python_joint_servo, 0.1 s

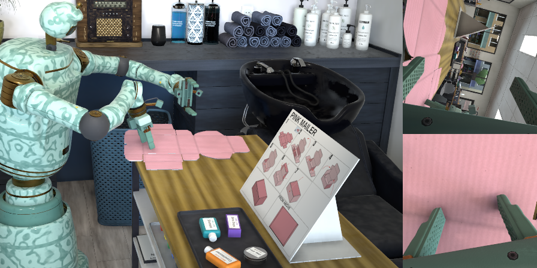R joints 90 22 -80 112 101 -107 85, 483 -11 17, 24 18 -95, 61 -80 0, 68. L joints 69 71 -66 95 -16 39 -18, 603 270 118, 55 -83 -6, 4 -5 100, 110. Torso joints 221. Base. Camera 997 -1984 741, -15 94 -32, 98 17 4
right.servo_j([1.570, 0.383, -1.390, 1.962, 1.760, -1.876, 1.475])
right.gripper.move(0.068)
left.servo_j([1.198, 1.235, -1.146, 1.662, -0.284, 0.680, -0.321])
left.gripper.move(0.110)
torso.move(0.221)
base.move(0.000, 0.000, 0.000)

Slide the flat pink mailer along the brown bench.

right.servo_j([1.555, 0.366, -1.396, 1.949, 1.747, -1.870, 1.436])
left.servo_j([1.200, 1.234, -1.147, 1.658, -0.285, 0.683, -0.320])
